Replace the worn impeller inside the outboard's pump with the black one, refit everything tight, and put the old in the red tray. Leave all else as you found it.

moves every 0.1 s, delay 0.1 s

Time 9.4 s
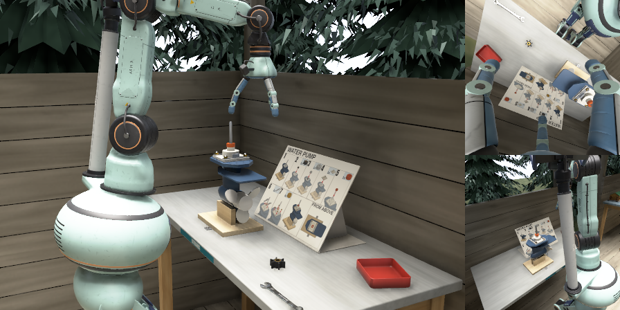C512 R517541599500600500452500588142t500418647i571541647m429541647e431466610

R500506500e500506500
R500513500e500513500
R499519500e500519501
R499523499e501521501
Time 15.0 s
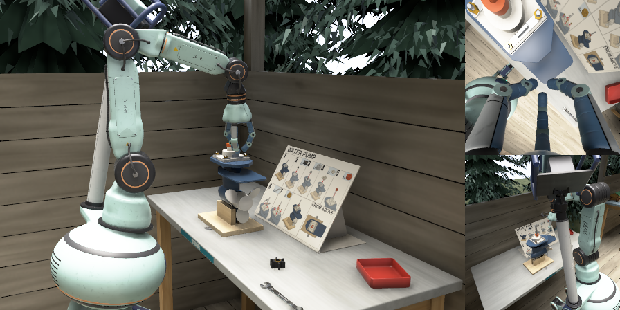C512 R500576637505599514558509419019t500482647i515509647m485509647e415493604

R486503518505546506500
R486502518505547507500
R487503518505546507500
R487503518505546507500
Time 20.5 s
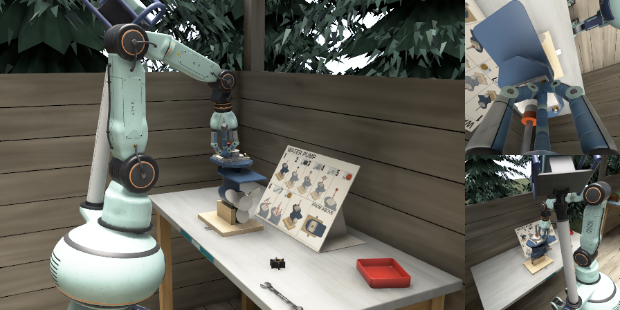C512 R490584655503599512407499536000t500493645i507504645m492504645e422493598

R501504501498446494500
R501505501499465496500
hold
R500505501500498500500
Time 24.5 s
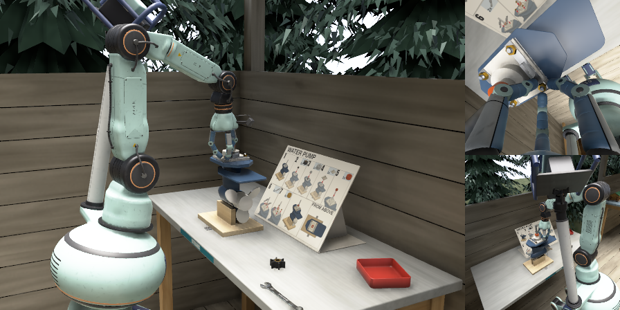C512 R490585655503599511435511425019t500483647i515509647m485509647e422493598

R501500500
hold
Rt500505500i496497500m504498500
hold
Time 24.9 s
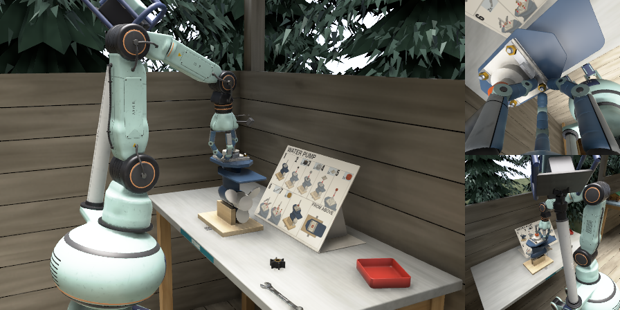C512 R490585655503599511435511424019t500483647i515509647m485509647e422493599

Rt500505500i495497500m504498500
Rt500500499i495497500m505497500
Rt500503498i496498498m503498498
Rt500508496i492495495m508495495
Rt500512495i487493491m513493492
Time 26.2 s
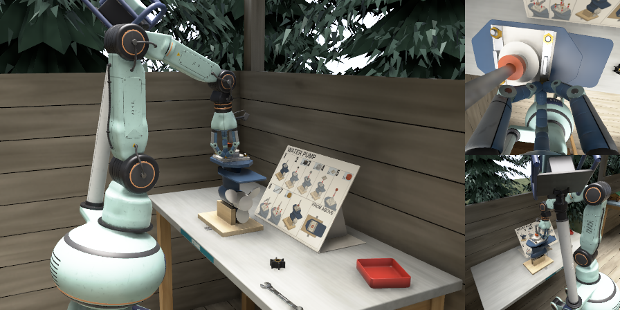C512 R490584655505599514524512404002t500491644i507504644m491503644e421493598

R499504500502445489500t500506497i491495495m509497495
R500504501498445490500t500506497i490494494m510496495
R501503502493445493500m509496495
R501503502490447495500
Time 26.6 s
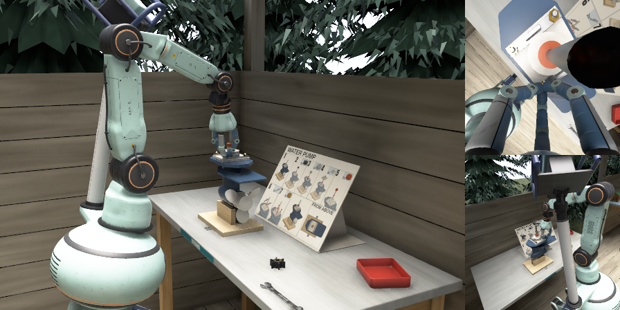C512 R490584655506598518583505444000t500493643i508504645m492504644e418493597

R501503502492446495500
R500504501496445494500
R500504501497444494500
R500504501497444494500
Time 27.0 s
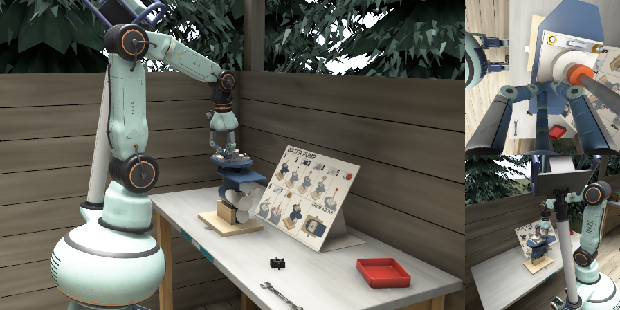C512 R490584655504599512595493531000t500494643i508505645m492504644e422493598

R500504501498445494500
R500504501498445494500
R500504501497446494500
R500504501497445494500
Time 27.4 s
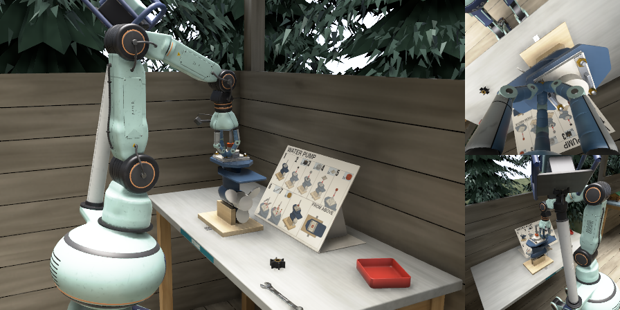C512 R490584655504599512550488586000t500494643i508505645m492504644e422493598

R500504501498444494500
R500504500498444494500
R500504500497445494500
R500504500497446494500
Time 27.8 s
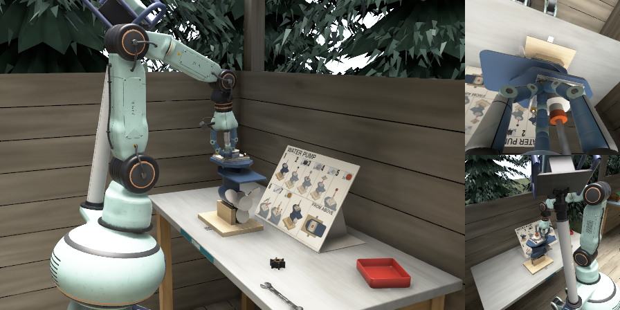C512 R490584655504599512469490595000t500494643i508504645m492504644e422493598

R500505500498445494500
R500505500498446494500
R500505500498444494500
R500505500497444494500
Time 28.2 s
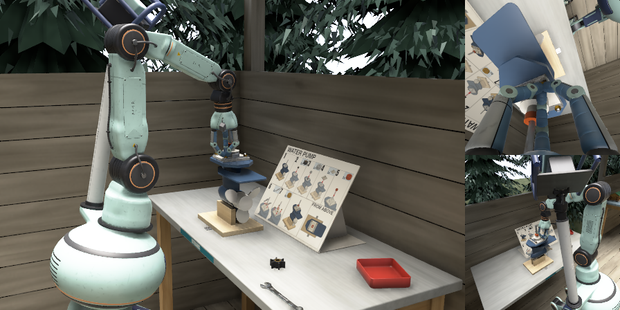C512 R490584655504599512409498542000t500493644i507504644m492503644e422493598

R501505500497445493500
R501505500498448494500
R501505501499469497500
R501505501499489499500
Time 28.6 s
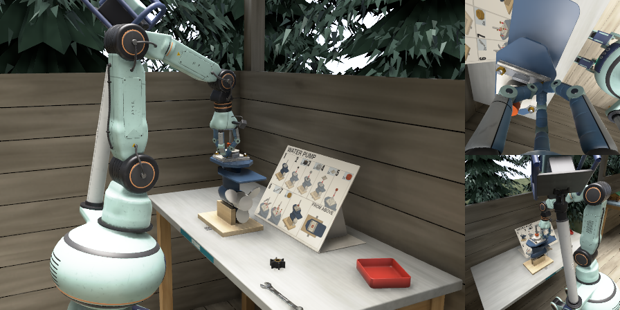C512 R490584655504599512406507468000t500493644i507504644m492503644e422493598

hold
R500505501500500500500
Ri491495495
R501503501t500501499i495497497m506499497
R501501501501504500500t500495501i502502500m499503500
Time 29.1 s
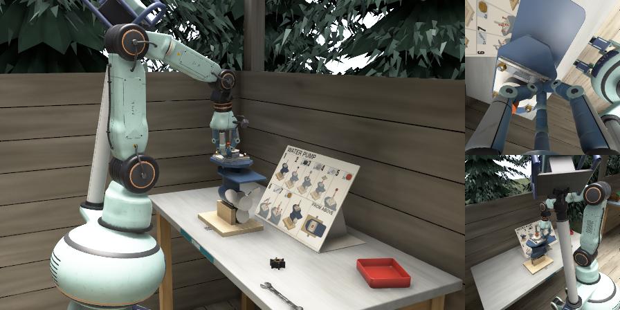C512 R490584655504599511407508463000t500493644i507504644m492503644e422493598

R500500499506522502500t500490503i507504502m494505502
R499498498510541504500t500489503i508505503m492505503
R499497499508550506500t500494502i508505503m494504503
R499499499505553509500i503502501m497502501
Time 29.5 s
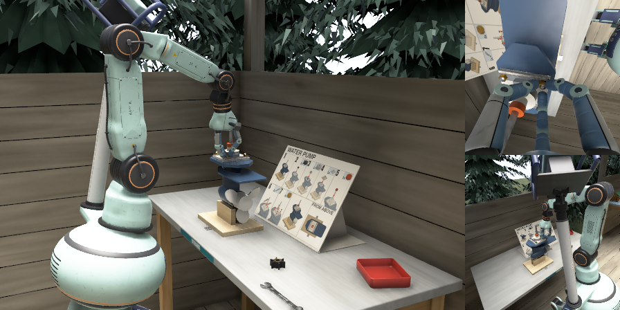C512 R490583655506598519400505506017t500483646i514508646m486508646e418493597

R500500500504554510500
R500500500504555510500
R500500500504554510500
R500500500504553511500
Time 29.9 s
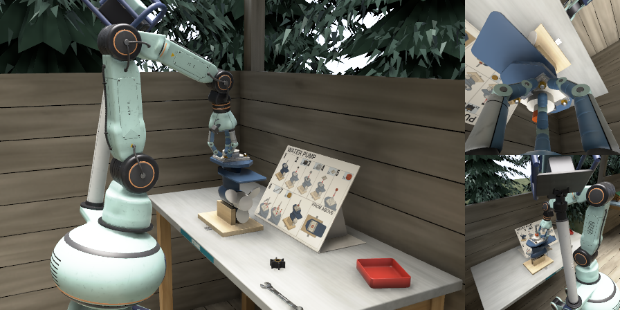C512 R490583655507598520436489576020t500482647i516509647m485509647e417494596

R500500501504555511500
R500500500504553511500
R500500500504555511500
R500500500503555511500
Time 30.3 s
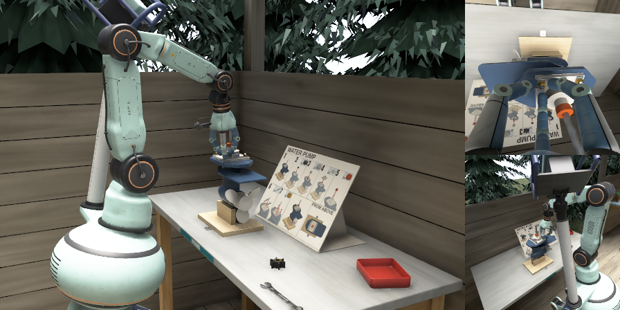C512 R490583655506598520514479597020t500482647i516509647m485509647e417494597

R500500500503553510500
R500500500504553510500
R500500500504555511500
R500500500504554511500
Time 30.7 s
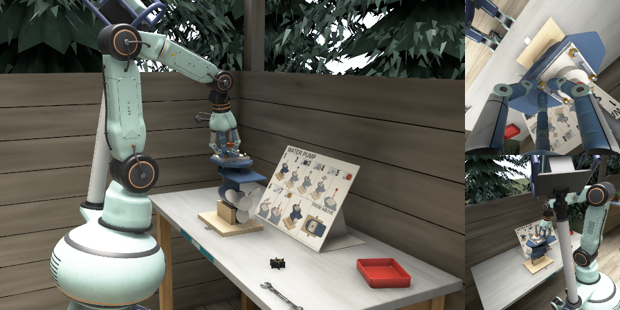C512 R490583655507598519583484554020t500482647i516509647m485509647e417494596

R500500500504553510500
R500500500504554510500
R500500500504554510500
R500500500504554511500
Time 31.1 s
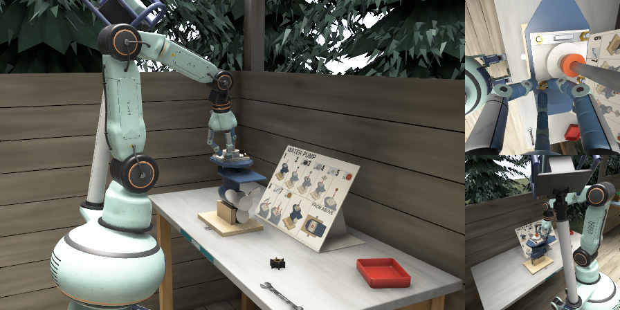C512 R490583655507598520597498476020t500482647i516509647m485509647e417494596

R500500500504554511500
R500500500504554510500
R500500500503553510500
R500500500503553511500
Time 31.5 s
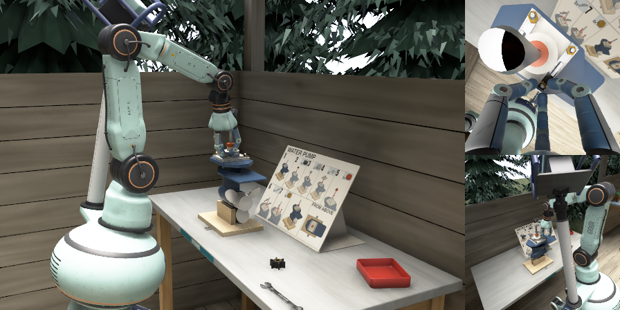C512 R490583655507598520548514413020t500482647i516509647m485509647e417494596

R500500500504554511500
R500501500503554510500
R500503501499553510500
R501506502495549510500
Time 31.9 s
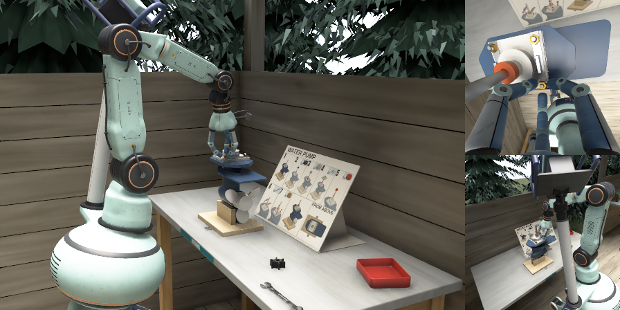C512 R490584655506598518468519407020t500482647i516509647m485509647e417493597

R502505502495530506500
R500502501498510502500
hold
R500500500500500500500
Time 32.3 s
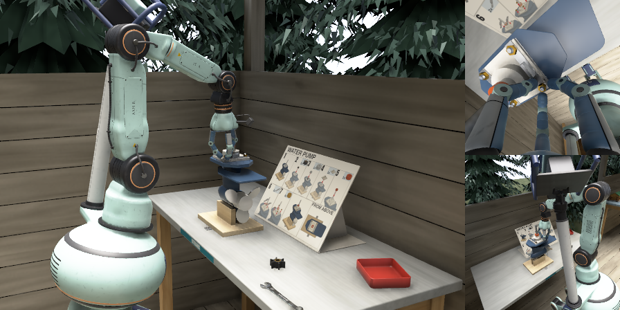C512 R490585655504599511435511424020t500483647i516509647m485509647e422493598

hold
Rt500505500i496497500m504497500
hold
Rt500506500i495497500m504497500
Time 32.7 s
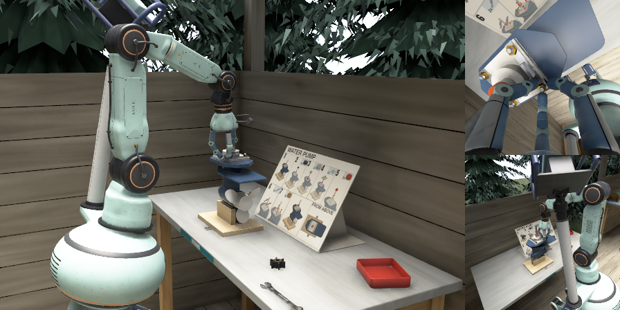C512 R490585655504599511435511425016t500485647i514508647m486508647e422493598

Rt500500499i495497500m505497500
Rt500503498i497498498m503498498
Rt500508496i492496495m508496495
Rt500512495i488493492m513493492
Rt500513494i486493492m514492492
R500500500500496500500i487492492
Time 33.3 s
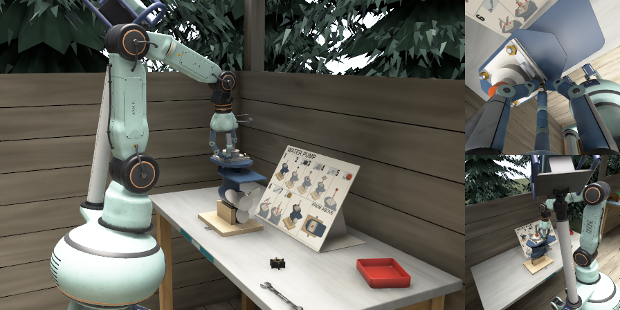C512 R490585655504599511435511424010t500487647i511506646m488507647e422493598

R500500500499477498500
R500500500498457495500t500511495m514492491
R500500500498448494500
R499501500498447494500m517495491
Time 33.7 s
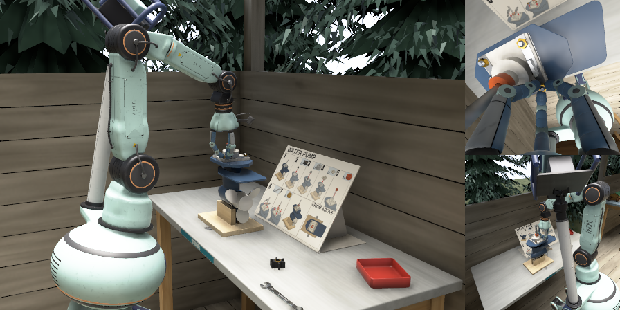C512 R490585655504599512465512407009t500488646i510506646m487505647e422493599

R499503500500446491500t500505497i496497497m509499496
R499504500504446490500t500503498i493497496m507498496
R500504500502447490500t500504498i492496496m508497496
R500504501498446491500t500503499i492497496m507497497
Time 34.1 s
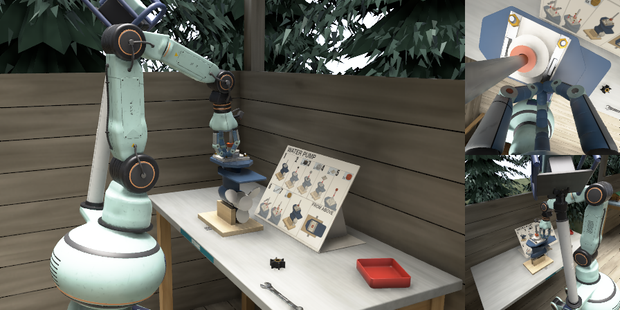C512 R490584655506598517543513411000t500493644i508504644m492504644e419493597

R500503502493447493500t500502499i493497497m506497498
R501503502490447495500t500503499i492496496m507496497
R501504502492446495500t500503498i491496495m508496496
R500504501496446494500t500504498i490495494m509495495
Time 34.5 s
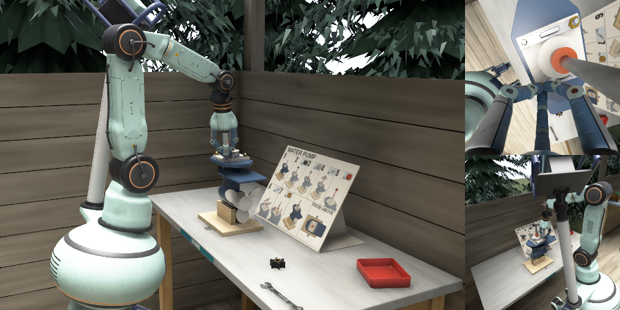C512 R490584655504599513595500470000t500494644i508504645m492504644e421493598

R500504500498446494500
R500504501498447494500
R500504501497446494500
R500504500497446494500
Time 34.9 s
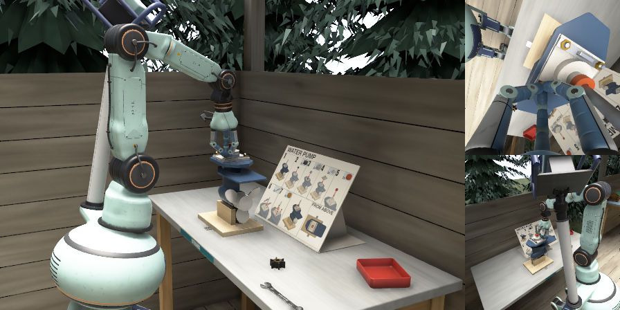C512 R490584655504599512587491549000t500494643i508504645m492504644e422493598

R500505500497446494500
R500505500498447495500
R500505501498445495500
R500505501497447494500
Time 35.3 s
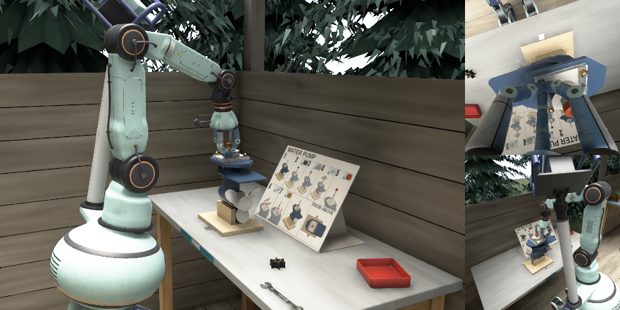C512 R490584655504599512522488597000t500494643i508504645m492504645e422493598

R500505500497447494500
R500505500498446494500
R500505500498447494500
R500505500498445494500
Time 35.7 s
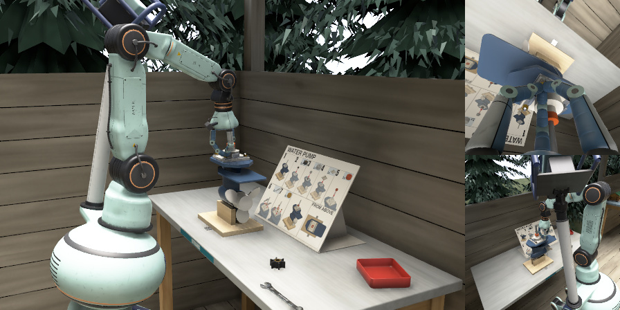C512 R490584655504599512445492583000t500493644i508504644m492504645e422493598

R500505500497445494500
R500505500497446494500
R501505500498446494500
R501505500498449495500
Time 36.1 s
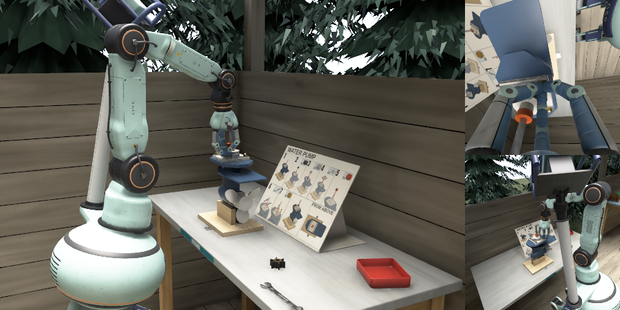C512 R490584655504599511401502516000t500493644i508504644m492503644e422493598

R501505501499469497500
Rt500505497
R500505501500499499500
hold
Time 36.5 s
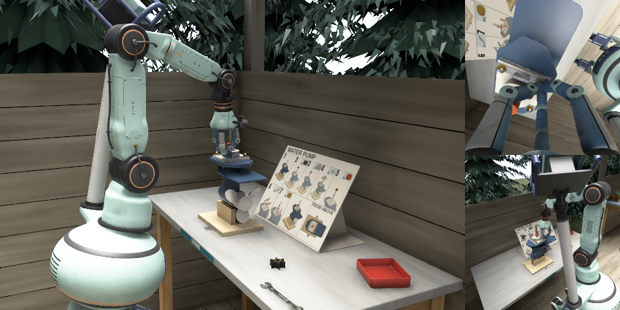C512 R490584655503599512406507468000t500493644i508503644m492503644e422493598

R501505501
hold
R501503501t500502499i494498497m506498497
R501502501501504501500t500495501i502502500m498502500
R500500499506522502500t500490502i507505502m493505502
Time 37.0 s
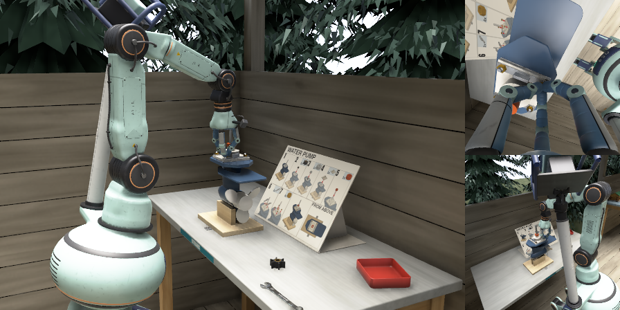C512 R490584655504599512406507468000t500493644i508503644m492503644e422493598

R499499498510542503500t500490503i508505503m492505503
R499498498508551506500i507505503m494504502
R500499499506554509500i503502502
R501500501504553510500i500501500
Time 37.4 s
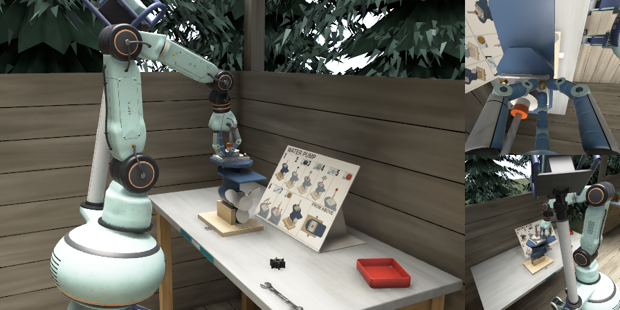C512 R490583655506598519402502521018t500483646i515508646m485508646e417494597

R500500501504553511500
R499499500504553511500
R500500500503553510500
R500500500503554511500
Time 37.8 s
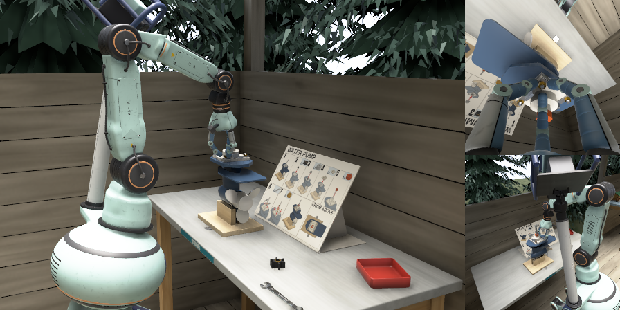C512 R490583655506598520447486584020t500482647i515509646m485509646e417494597

R500500500504554511500
R500500500504553510500
R500500500504554510500
R500500500504554511500
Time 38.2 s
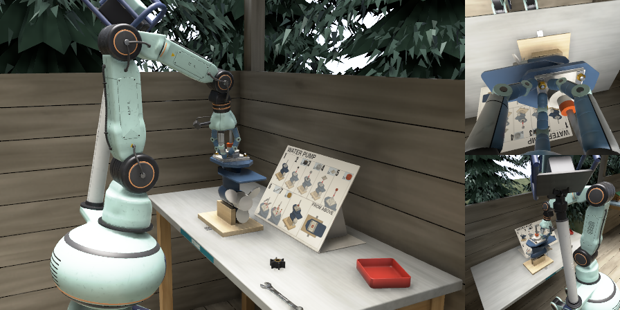C512 R490583655507598520537479591020t500482647i515509646m485509646e417494596

R500500500504553511500
R500500500503553510500
R500500500503554510500
R500500500504553510500
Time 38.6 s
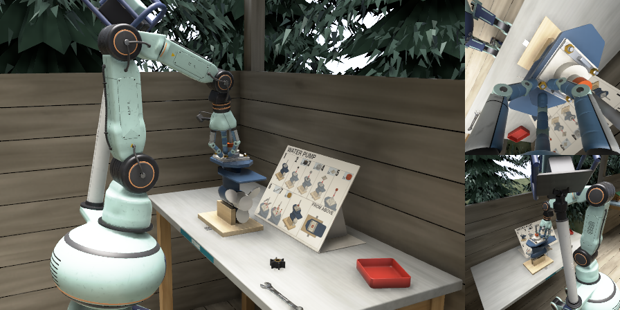C512 R490583655507598519589486543020t500482647i515509646m485509646e417494596

R500500500504553510500
R500500500504554511500
R500500500504553510500
R500500500504554510500
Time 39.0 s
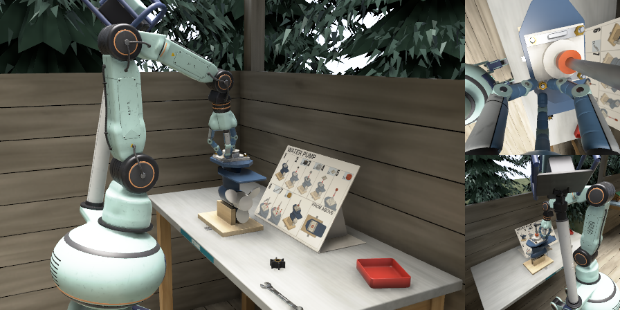C512 R490583655506598519594501465020t500482647i515509646m485509646e417493597

R500500500504554510500
R500500500504554511500
R500500500504554511500
R500500500504553510500
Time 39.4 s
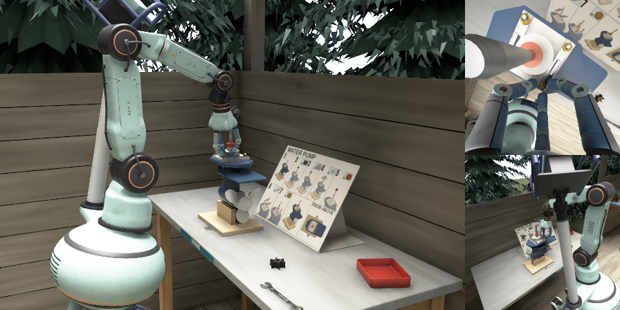C512 R490583655506598520537516409020t500482647i515509646m485509646e417493597

R500501500503553510500
R500504501498552510500
R501506502495548510500
R501505502496530506500
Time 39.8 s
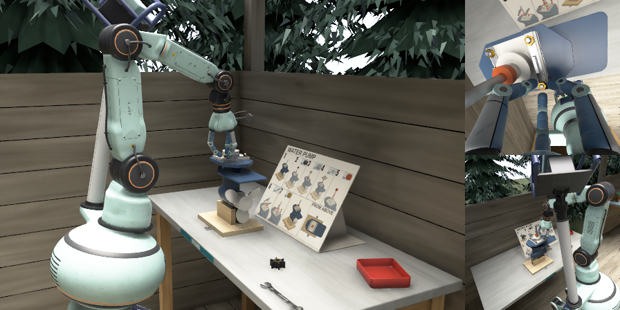C512 R490584655505599515450516415019t500482647i515509646m485509646e421493598

R500502501498510502500
hold
R500500500500500500500
hold
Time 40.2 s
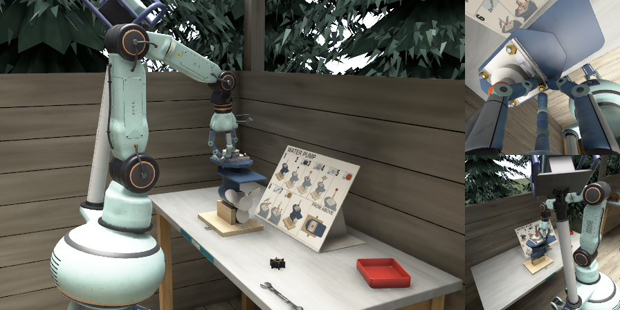C512 R490585655504599511435511424019t500482647i515509646m485509646e422493598

hold
Rt500505500i496497500m504498500
hold
Rt500506500m504498500
Rt500500499i496497500m504497500
Rt500503499i499499500m501499500
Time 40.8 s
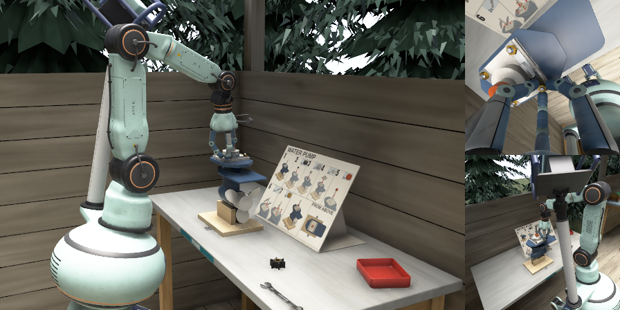C512 R490585655504599512436511424013t500485648i512507647m488507647e422493598

Rt500507497i494496497m505496497
Rt500512495i489494493m510494493
Rt500514493i486492491m513492491
R500500500499488499500i487492492
R500500500499467497500t500512494m513492492
R500500500498453495500m514493492
